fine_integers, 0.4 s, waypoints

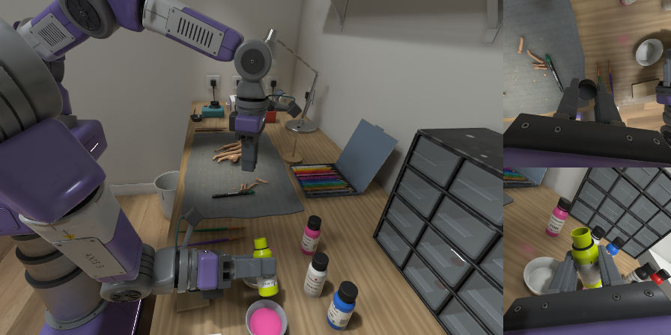R 555 -286 86, 98 7 -17, 17 -72 67, 34. L 556 -78 184, 0 0 -100, -36 -93 0, 27. Camera 471 -567 464, 16 85 -51, 99 -16 4
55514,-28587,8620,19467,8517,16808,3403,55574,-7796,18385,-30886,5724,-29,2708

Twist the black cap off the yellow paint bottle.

55737,-29532,7707,17285,10607,15092,121,55581,-7783,18366,-30889,5722,-24,15
